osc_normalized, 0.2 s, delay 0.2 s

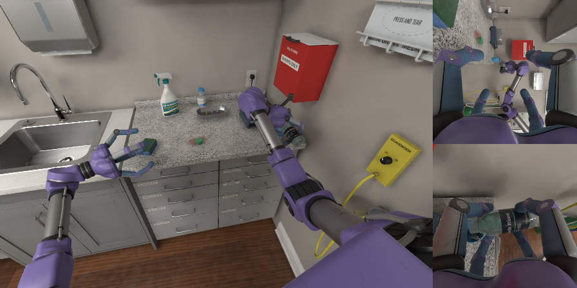R 577 -658 1023, -24 -72 -65, -55 65 -52, 73, tips 0 -47 179, 45 -2 178, -3 45 178, -46 2 179. L 748 -36 1039, 17 -98 0, 70 12 71, 124, tips 0 72 179, 72 0 179, 0 -72 179, -72 0 179. Head -27 40. Camera 96 -39 1540, 69 -35 -64, -45 -89 0

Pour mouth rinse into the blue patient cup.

[0.000, -0.004, 0.004, 0.003, 0.027, 0.000, 0.40, 0.000, 0.000, 0.000, 0.000, 0.000, 0.000, 0.000, 0.000, 0.000, 0.000, 0.000, 0.000, 0.000, 0.000, 0.000, 0.000, 0.000, 0.000, -0.28, 0.000, 0.000, 0.000, 0.000, 0.000, 0.000, 0.000, 0.000, 0.000, 0.000, 0.000, 0.000, 0.000, 0.000]
